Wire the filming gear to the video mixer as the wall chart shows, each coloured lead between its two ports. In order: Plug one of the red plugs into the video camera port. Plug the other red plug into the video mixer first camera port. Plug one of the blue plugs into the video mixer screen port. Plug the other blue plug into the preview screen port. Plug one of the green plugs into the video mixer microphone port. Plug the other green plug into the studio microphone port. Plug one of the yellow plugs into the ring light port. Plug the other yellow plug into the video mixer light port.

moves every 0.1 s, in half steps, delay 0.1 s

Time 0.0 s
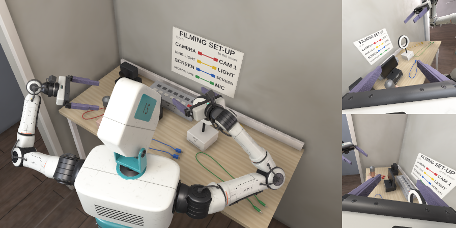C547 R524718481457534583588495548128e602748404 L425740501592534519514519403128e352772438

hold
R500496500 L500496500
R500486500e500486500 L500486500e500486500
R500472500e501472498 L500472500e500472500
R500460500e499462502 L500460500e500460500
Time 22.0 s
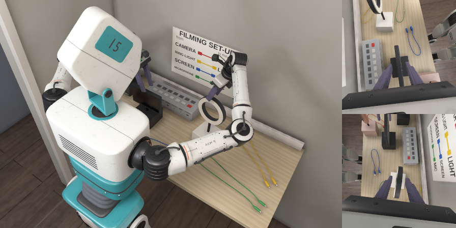C547 R555743507476594524570500571048e566707421 L477764541528594480442500418048e388716533

L502546501
L502540501
L500530500
L499520502
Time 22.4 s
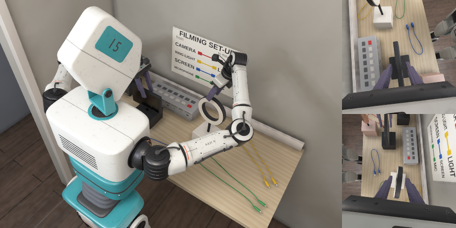C547 R555743507476594524570500571048e566707421 L478774541528594480442500418048e388720533

L499510502
L500504500
hold
L501500498500500500460
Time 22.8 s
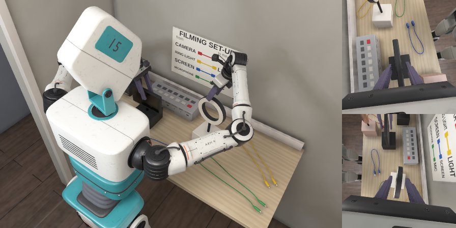C547 R555743507476594524570500571048e566707421 L478776542528594480442500418048e388722532

L500500500500500500460
L500500500500500500460
L500500500500500500460
hold
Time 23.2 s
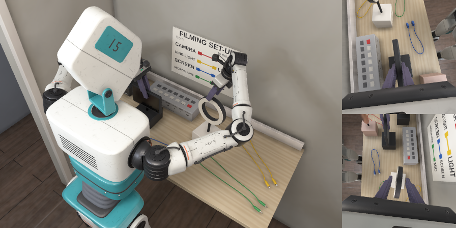C547 R555743507476594524570500571048e566707421 L478777541528594480442500418018e388722532

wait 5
L500492500
L500486500
L499478498500498500500
L498470493500496500500
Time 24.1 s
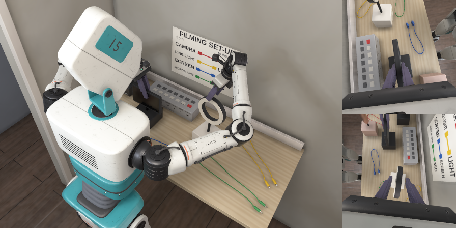C547 R555743508476594524570500571048e566707421 L477776541528594480443500418018e387722532

L500468485501494498500
L497468481501492498500
L493478480501492498500
L491486479501492498500
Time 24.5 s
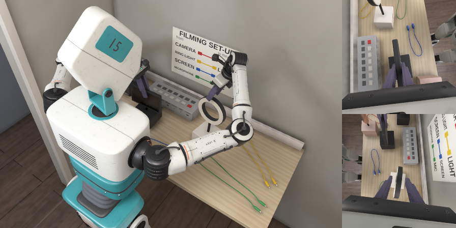C547 R555743508476594524570500571048e566707421 L477772538529594482447500415018e385720532

L495496480500492500500
L497500487
L500504494e498500499
L499504498e498500499
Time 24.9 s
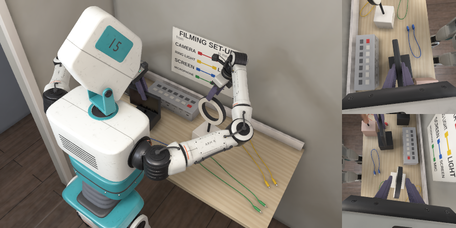C547 R555743508476594524570500571048e566707421 L476774535529594483451500413018e383721532

L496504499e496500499
L498500499e500500500
L500494500e500500500
Le500498500
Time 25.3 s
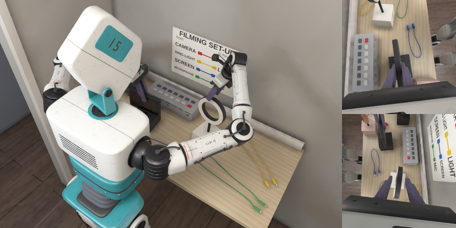C547 R555743508476594524570500571048e566707421 L476776535529594483451500413018e382721532

hold
hold
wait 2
L501500498501498498524
L501498498
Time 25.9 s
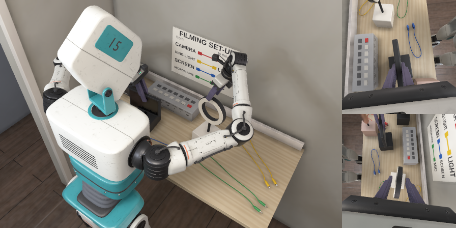C547 R555743508476594524570500571048e566707421 L476776535529594483451500413018e382722532

L502486499
L501472498
L496468499
L498460501
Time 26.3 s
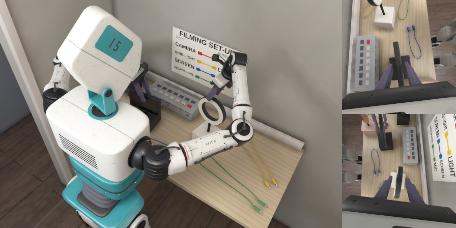C547 R555743507476594524570500571048e566707421 L476773534530594484452501413042e382720532

L498462499
L499470498
L498486499
L500496500
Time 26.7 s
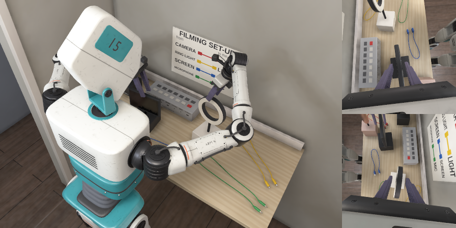C547 R555743507476594524570500571048e566707421 L476765534530594484452501412042e383717532

hold
hold
L488498505502496501500
L475494510507488504500
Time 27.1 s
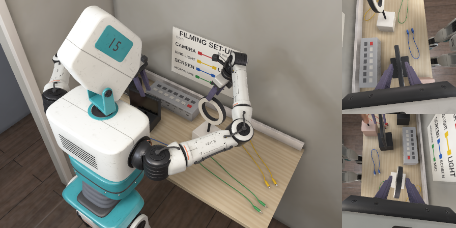C547 R555743507476594524570500571048e566707421 L476764534530594484452501412042e383717532

L456488517513480505500e460480494
L438486523517474507481e443476487
L423488525517468507500
L414492527517464507500
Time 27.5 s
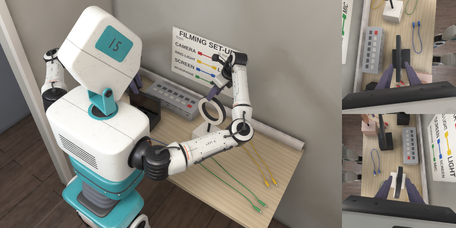C547 R555743507476594524570500571048e566707421 L464762539528596499468509406042e374714531

L413506531515462506500
L419520533511462505500
L433544534503464503500
L449564538496466501500
